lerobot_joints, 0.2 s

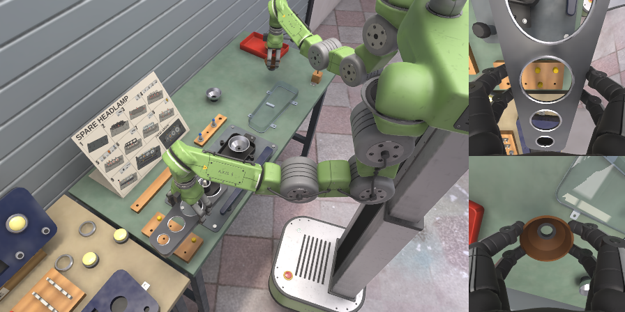R joints 42 18 42 41 136 126 -10, 470 -545 126, 0 0 -100, -24 97 0, 54, tips 19 -35 146, 18 35 146, -18 37 146, -18 -36 146. L joints 13 -10 75 41 50 -134 22, 512 298 160, 0 0 -100, -97 26 0, 91, tips 18 54 147, 18 -53 147, -18 -51 147, -18 52 146. Torso joints 825. Base. Camera 218 748 1094, 20 -58 -79, -95 -32 0
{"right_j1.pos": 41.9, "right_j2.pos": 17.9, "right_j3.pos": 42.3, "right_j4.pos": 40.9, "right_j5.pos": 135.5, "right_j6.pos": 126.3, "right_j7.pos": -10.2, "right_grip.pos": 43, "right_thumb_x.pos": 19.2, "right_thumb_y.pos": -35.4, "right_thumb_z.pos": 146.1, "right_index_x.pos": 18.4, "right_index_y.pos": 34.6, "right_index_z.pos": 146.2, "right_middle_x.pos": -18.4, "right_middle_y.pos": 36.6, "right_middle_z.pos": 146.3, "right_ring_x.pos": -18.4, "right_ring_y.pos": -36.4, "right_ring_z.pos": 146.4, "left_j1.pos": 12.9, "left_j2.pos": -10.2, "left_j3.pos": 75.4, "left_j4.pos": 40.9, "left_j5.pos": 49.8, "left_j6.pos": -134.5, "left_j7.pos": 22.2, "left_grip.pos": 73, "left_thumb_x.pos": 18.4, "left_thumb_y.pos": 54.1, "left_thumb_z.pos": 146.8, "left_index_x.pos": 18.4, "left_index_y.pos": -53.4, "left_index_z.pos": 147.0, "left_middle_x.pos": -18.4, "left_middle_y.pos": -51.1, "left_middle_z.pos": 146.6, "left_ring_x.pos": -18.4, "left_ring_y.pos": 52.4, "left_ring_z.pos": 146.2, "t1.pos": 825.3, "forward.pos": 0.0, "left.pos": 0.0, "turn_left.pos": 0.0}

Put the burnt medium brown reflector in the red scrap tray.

{"right_j1.pos": 42.0, "right_j2.pos": 19.5, "right_j3.pos": 40.8, "right_j4.pos": 40.0, "right_j5.pos": 136.2, "right_j6.pos": 125.3, "right_j7.pos": -9.7, "right_grip.pos": 31, "right_thumb_x.pos": 18.5, "right_thumb_y.pos": -18.8, "right_thumb_z.pos": 142.7, "right_index_x.pos": 18.4, "right_index_y.pos": 10.2, "right_index_z.pos": 140.5, "right_middle_x.pos": -18.4, "right_middle_y.pos": 11.7, "right_middle_z.pos": 140.4, "right_ring_x.pos": -18.4, "right_ring_y.pos": -11.5, "right_ring_z.pos": 140.6, "left_j1.pos": 12.3, "left_j2.pos": -9.5, "left_j3.pos": 75.0, "left_j4.pos": 40.4, "left_j5.pos": 49.5, "left_j6.pos": -134.4, "left_j7.pos": 22.7, "left_grip.pos": 61, "left_thumb_x.pos": 18.1, "left_thumb_y.pos": 22.0, "left_thumb_z.pos": 143.8, "left_index_x.pos": 17.4, "left_index_y.pos": -4.4, "left_index_z.pos": 138.9, "left_middle_x.pos": -19.4, "left_middle_y.pos": -6.1, "left_middle_z.pos": 137.5, "left_ring_x.pos": -19.4, "left_ring_y.pos": 10.4, "left_ring_z.pos": 138.3, "t1.pos": 825.4, "forward.pos": 10.7, "left.pos": -19.1, "turn_left.pos": 0.0}
